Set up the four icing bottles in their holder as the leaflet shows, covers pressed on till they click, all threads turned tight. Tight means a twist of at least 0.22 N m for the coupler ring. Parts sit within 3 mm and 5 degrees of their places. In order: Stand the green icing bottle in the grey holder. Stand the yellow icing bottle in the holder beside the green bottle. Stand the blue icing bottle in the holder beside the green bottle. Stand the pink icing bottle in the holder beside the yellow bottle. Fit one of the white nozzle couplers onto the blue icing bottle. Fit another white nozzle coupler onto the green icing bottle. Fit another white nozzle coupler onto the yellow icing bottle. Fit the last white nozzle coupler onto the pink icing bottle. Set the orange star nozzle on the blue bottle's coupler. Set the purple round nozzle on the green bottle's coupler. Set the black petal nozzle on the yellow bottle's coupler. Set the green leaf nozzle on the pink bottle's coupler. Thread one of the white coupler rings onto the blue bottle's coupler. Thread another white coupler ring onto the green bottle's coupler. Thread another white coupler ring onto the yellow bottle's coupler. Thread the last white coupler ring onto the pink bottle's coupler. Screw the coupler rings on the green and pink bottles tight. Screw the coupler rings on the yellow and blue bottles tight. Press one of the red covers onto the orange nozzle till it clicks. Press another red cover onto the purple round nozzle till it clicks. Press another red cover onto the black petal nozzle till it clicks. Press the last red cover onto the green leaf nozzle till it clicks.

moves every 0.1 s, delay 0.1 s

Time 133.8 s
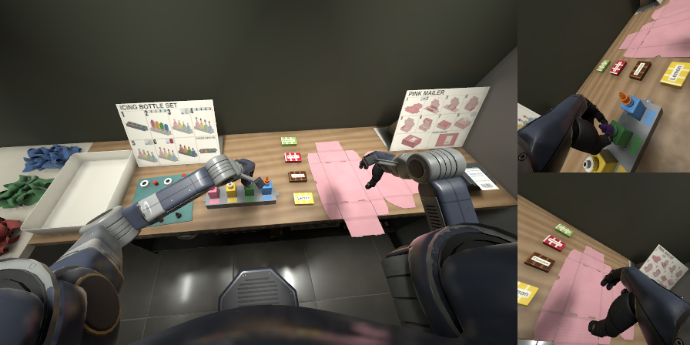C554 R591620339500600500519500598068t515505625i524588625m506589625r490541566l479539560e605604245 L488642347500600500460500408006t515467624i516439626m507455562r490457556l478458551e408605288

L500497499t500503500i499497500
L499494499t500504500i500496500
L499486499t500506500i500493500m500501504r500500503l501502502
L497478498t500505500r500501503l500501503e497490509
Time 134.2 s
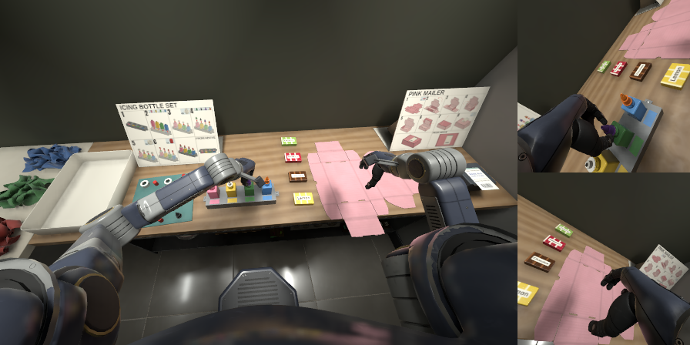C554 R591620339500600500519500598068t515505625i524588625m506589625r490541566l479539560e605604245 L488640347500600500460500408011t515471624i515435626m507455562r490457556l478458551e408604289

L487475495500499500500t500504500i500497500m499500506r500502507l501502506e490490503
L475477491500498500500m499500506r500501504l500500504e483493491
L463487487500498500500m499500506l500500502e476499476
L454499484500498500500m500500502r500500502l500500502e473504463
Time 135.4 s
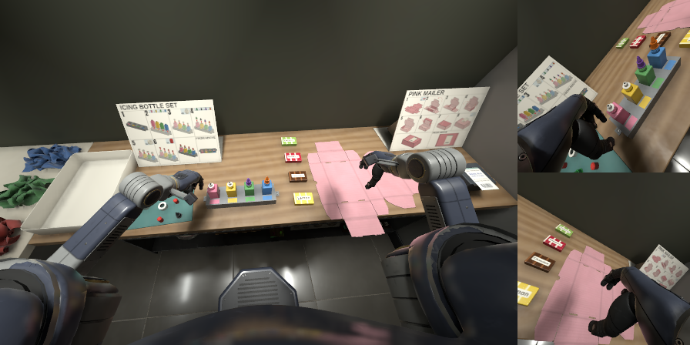C554 R591620339500600500519500598068t515505625i524588625m506589625r490541566l479539560e605604246 L437640331500600501470501405018t515476624i515430626m506457574r490460566l478461559e385600242

L457521485499497501500
L459524486500497500500e499488468
L464528488500497500500e499489475
L471530490500497500500e493484487
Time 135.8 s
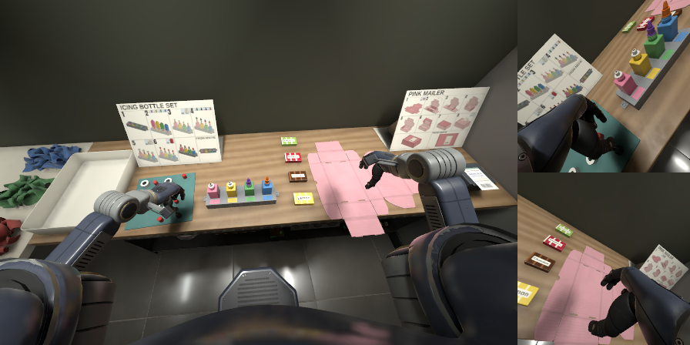C554 R591620339500600500519500598068t515505625i524588625m506589625r490541566l479539560e605604246 L420649326500600500474500403018t515476624i515430626m506456574r490460566l478461560e385597230

L482527493500498500500e490483497
L491521496500498500500e492488503
L497513498e496495503
L500506499
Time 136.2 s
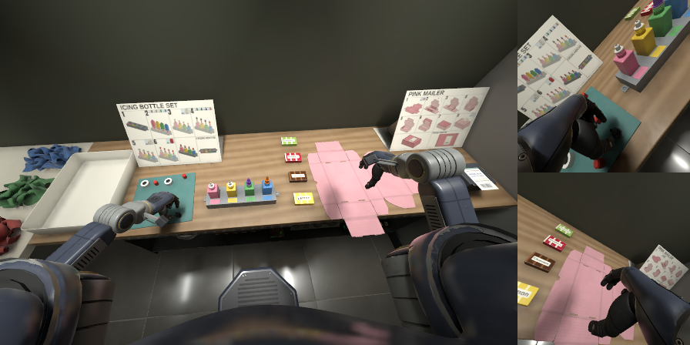C554 R591620339500600500519500598068t515505625i524588625m506589625r490541566l479539560e606604246 L414661324500600500477500403018t515476624i515430626m506456574r490460566l478461560e382590227

hold
hold
hold
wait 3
L501500499
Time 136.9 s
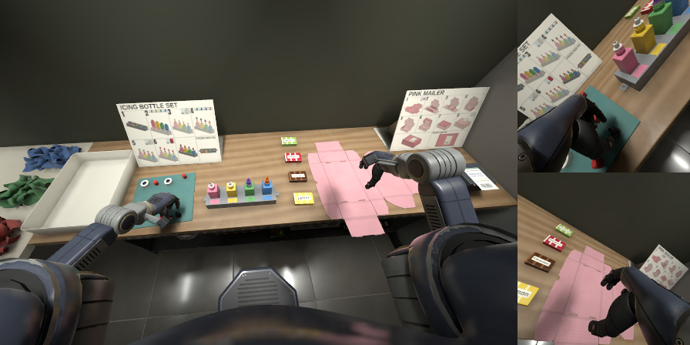C554 R591620339500600500519500598068t515505625i524588625m506589625r490541566l479539560e605604246 L414661324500600500477500403018t515476624i515430626m506456574r490460566l478461560e382591227

hold
L501499499
hold
hold
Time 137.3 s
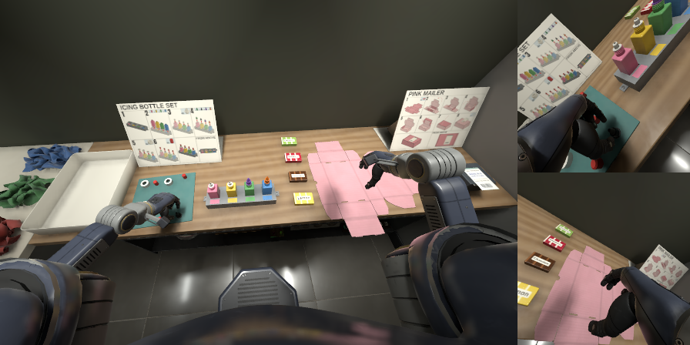C554 R591620339500600500519500598068t515505625i524588625m506589625r490541566l479539560e605604246 L414661324500600500477500403018t515476624i515430626m506456574r490460566l478461560e382591227

L500509499
L500518499
L500518500
L500514499
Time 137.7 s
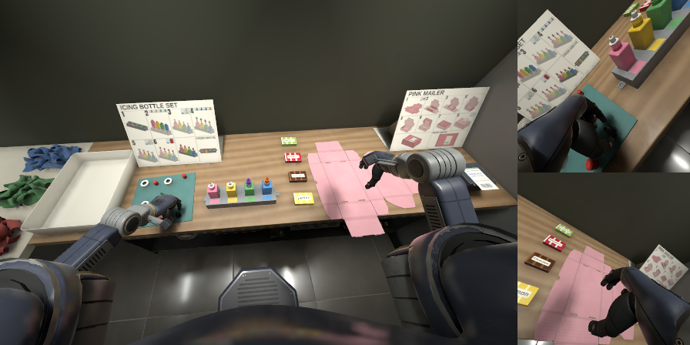C554 R591620339500600500519500598068t515505625i524588625m506589625r490541566l479539560e605604246 L414666324500600500477500403018t515476624i515430626m506456574r490460566l478461560e383593228

L500508499
L500502499
hold
hold
L500500499t500492500i500509500
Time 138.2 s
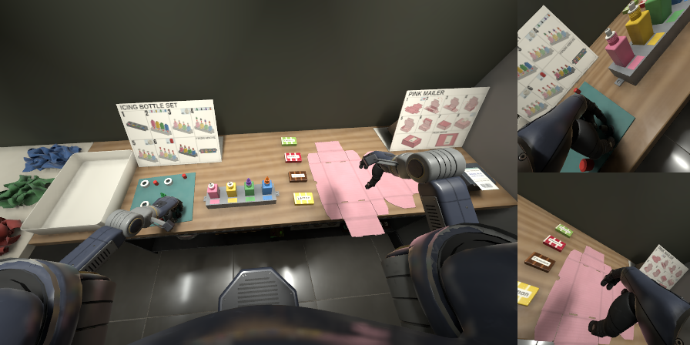C554 R591620339500600500519500598068t515505625i524588625m506589625r490541566l479539560e605604246 L414669324500600500477500403018t515476624i515430626m506456574r490460566l478461560e384594228

Lt500498500i500503499
Lt501493499i501508498m500500498r500499499l501500499
L500500499t500496500i500506500m500500501r500499500l501500500
Lt500497500i500502501m500500501
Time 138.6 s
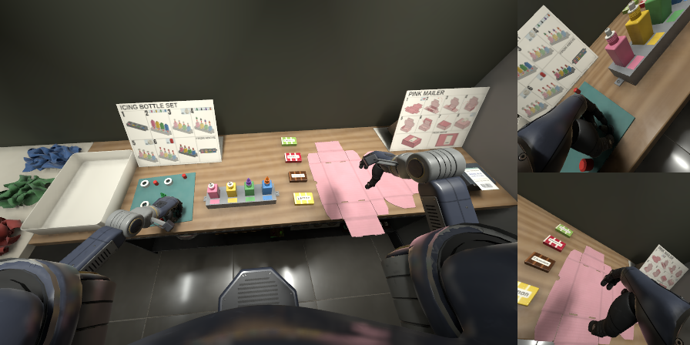C554 R591620339500600500519500598068t515505625i524588625m506589625r490541566l479539560e605604246 L414669324500600500477500403009t515470624i516437624m506456573r490460565l479461559e384594228

Lt499502500i499498500m500500501r500500501
Lt500498499i500502498m500500499r500501500
Lt501494498i501506498m500500497r500500497l500500498
Lt501491498i501508498
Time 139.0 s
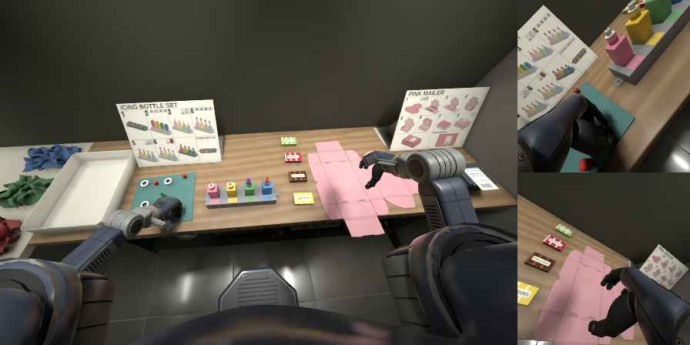C554 R591620339500600500519500598068t515505625i524588625m506589625r490541566l479539560e605604246 L414669324500600500477500403008t515470624i515438625m506456574r490460566l479461560e384594228

Lm500500497r500500497l501500497
L500498499m500500497r500500497l501499497
L501489499m500500497
L504477501m500500497r500500497l500500498
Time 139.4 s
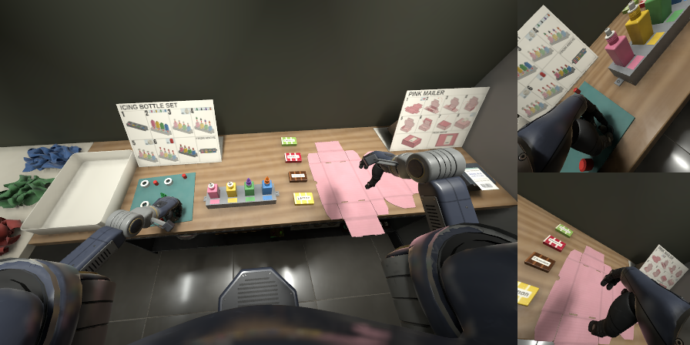C554 R591620339500600500519500598068t515505625i524588625m506589625r490541566l479539560e605604246 L414669324500600500477500403005t515468624i516440625m506456571r490460562l479461556e384594228

L513467504m500500497r500500497l500500498
L522461508
L530462512m500500497r500499497l500499498
L536466514500501500500
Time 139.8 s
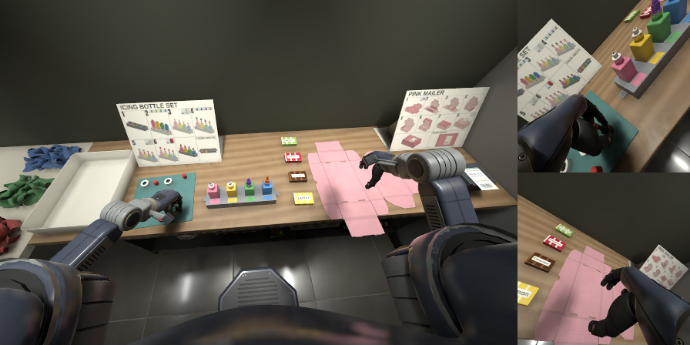C554 R591620339500600500519500598068t515505625i524588625m506589625r490541566l479539560e606604246 L420656326500600500477500403005t515468624i516440625m506456567r490460559l479460554e383593230

L539470515i501507498m500500497l500499498
L541474516r500499499
L542477517m500499498l500499499e506510547
L543480517r500498499e509507551
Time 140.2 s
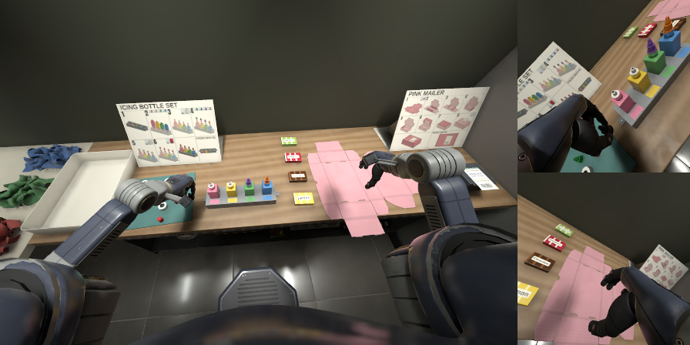C554 R591620339500600500519500598068t515505625i524588625m506589625r490541566l479539560e605604246 L439641334500600500476500403005t515468624i516440625m507456564r490459557l478459551e385599250

L545483517e514507553
L545486518e519505552
L543492517e521503548
L540498515e522502541
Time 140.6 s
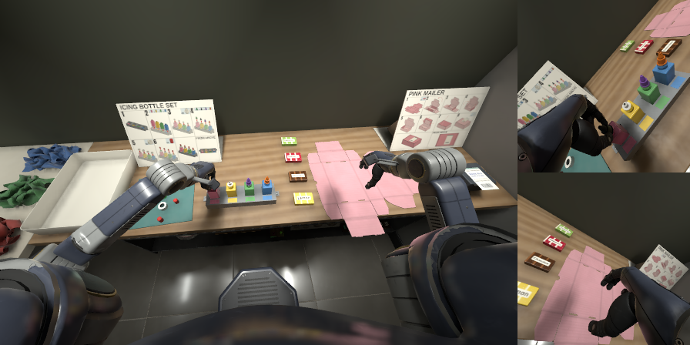C554 R591620339500600500519500598068t515505625i524588625m506589625r490541566l479539560e605604245 L459634342500600500476500403006t515468624i516440625m507455563r490457556l478459551e392602273

L529505511
L516510506
L506509501t500491498i501509498r499500500
L501506499
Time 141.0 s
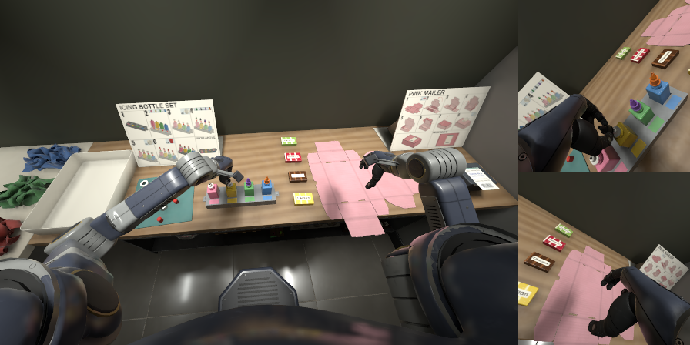C554 R591620339500600500519500598068t515505625i524588625m506589625r490541566l479539560e605604245 L469637346500600500476500403006t515468624i516440625m507455563r490457556l478459551e398603279

hold
hold
hold
hold
L500500498
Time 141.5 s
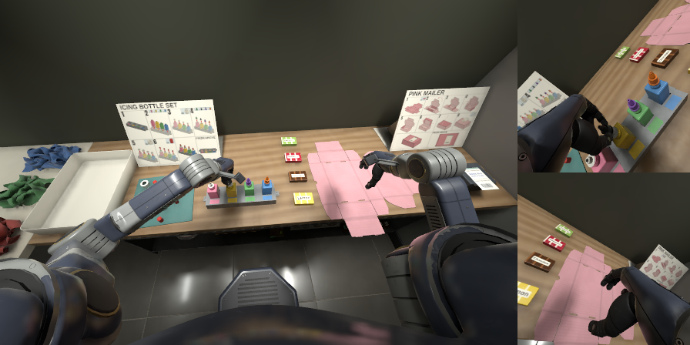C554 R591620339500600500519500598068t515505625i524588625m506589625r490541566l479539560e605604245 L470638347500600500476500403005t515468624i516440625m507455563r490457556l478459551e398603279

L500502498
L499504498
L499505499
L500505499
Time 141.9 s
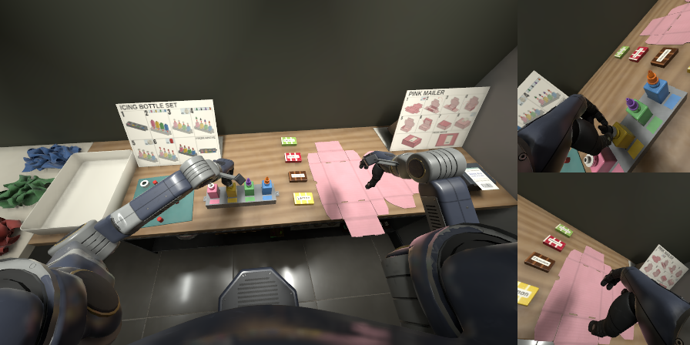C554 R591620339500600500519500598068t515505625i524588625m506589625r490541566l479539560e605604245 L470639346500600500476500403005t515468624i516440625m507455563r490457556l478459551e398604279

L500505499
L499505499
L499504499
L499502499
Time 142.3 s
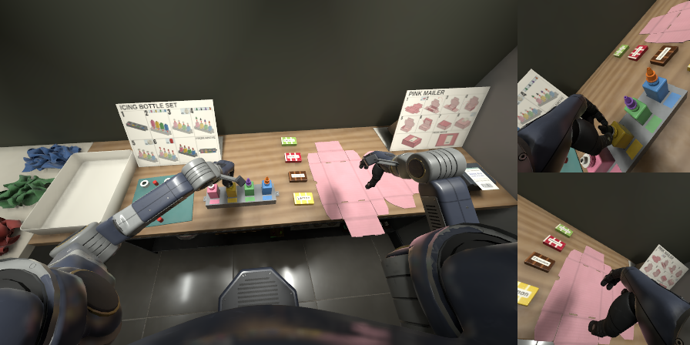C554 R591620339500600500519500598068t515505625i524588625m506589625r490541566l479539560e605604245 L470642346500600500476500403005t515468624i516440625m507455563r490457556l478459551e399605277

hold
hold
L499499499t501495499i501506498
Lt500499500i500501500
L499499499t500501500i500499500
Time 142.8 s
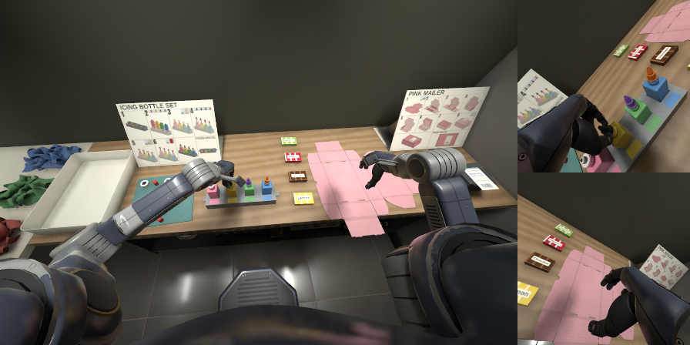C554 R591620339500600500519500598068t515505625i524588625m506589625r490541566l479539560e605604245 L470642346500600500476500403006t515468624i516440625m507455563r490457556l478459551e399605277

L500498499t500502500i500497500
L500497499t500503500i500496500
L499494499t500506500i499493500m500500502r500501501l500501501
L499486499m500499504r500501502l501502503
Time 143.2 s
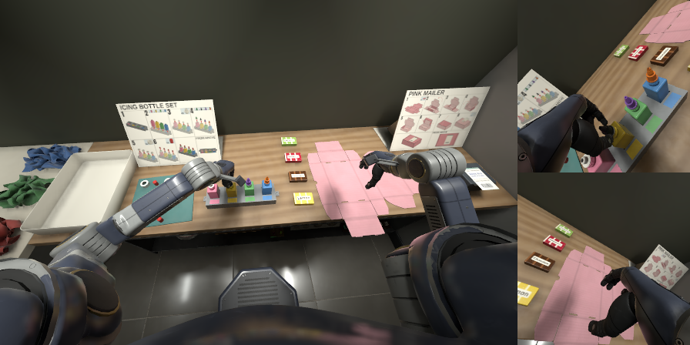C554 R591620339500600500519500598068t515505625i524588625m506589625r490541566l479539560e605604245 L470641346500600500476500403011t515471624i516436625m507455563r490457556l478459551e399605278

L497480499500501500500i500496500m500501506r500502506l501502505
L483481498500502500500i500498500m500503506r500501504l501501503e486488497
L466486498500502500500m500501506l500500502e478487483
L456493499500503500500m500500505r500501503l500500502e476490472
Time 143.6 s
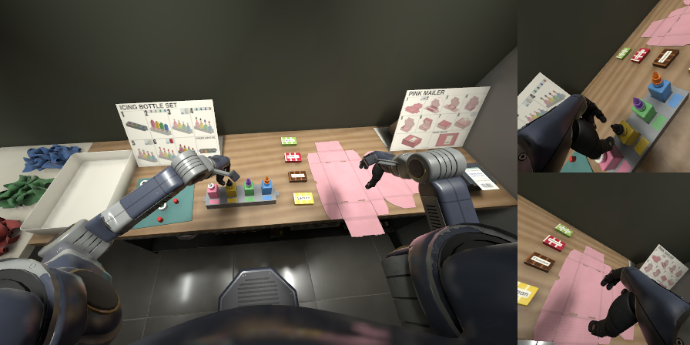C554 R591620339500600500519500598068t515505625i524588625m506589625r490541566l479539560e605604245 L464634346500600500475500403017t514475624i515430625m507457570r490459561l479461555e395602278

L452501499500504500500t501501500m500500502e478492467
L451506499500504500500m499500502r500501503e481493466
L452507499500503500500r500500502l501500502e484492468
L453508499500503500500r500500502
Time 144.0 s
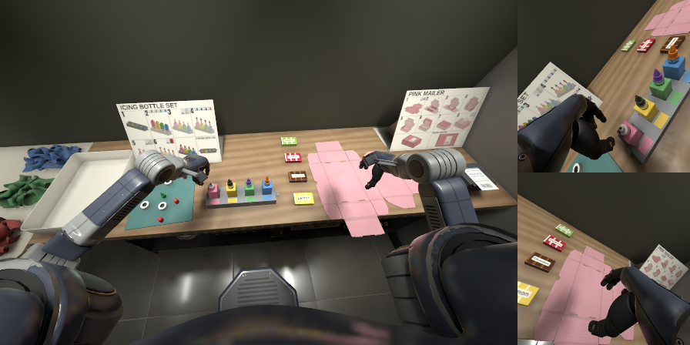C554 R591620339500600500519500598068t515505625i524588625m506589625r490541566l479539560e605604245 L441635347500600500469500405018t515476624i515430626m506457574r490460564l478461558e385597261

L452510499500504500500
L453511498500504500500l500500501
L453512498500503500500
L454514499500503500500
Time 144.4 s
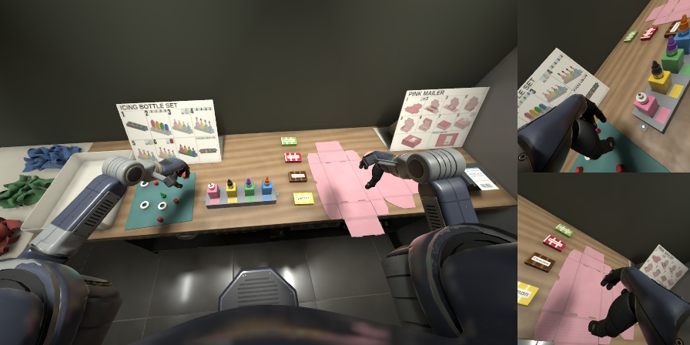C554 R591620339500600500519500598068t515505625i524588625m506589625r490541566l479539560e605604245 L420640346500600500464500407018t515476624i515430626m506457574r490460566l478461559e381594250

L454516499500504500500e497496490
L456519499500504500500e498498494
L458522499500503500500e501502497
L463525499500503500500e504506501
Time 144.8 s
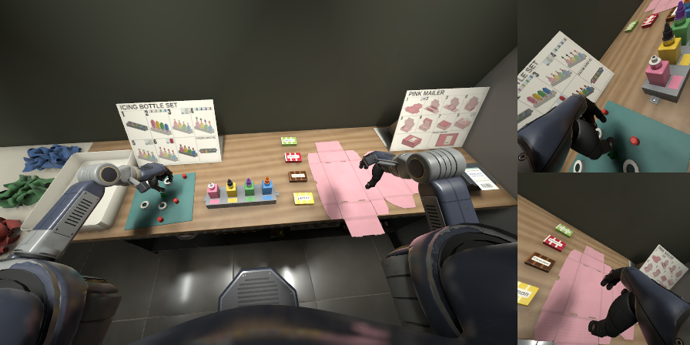C554 R591620339500600500519500598068t515505625i524588625m506589625r490541566l479539560e606604245 L401649346501600500459500409018t515476624i515430626m506457574r490460566l478461559e381594247

L470527499500504501500e505507504
L481525499500503501500e505507505
L491519499501502500500e504507504
L498512499
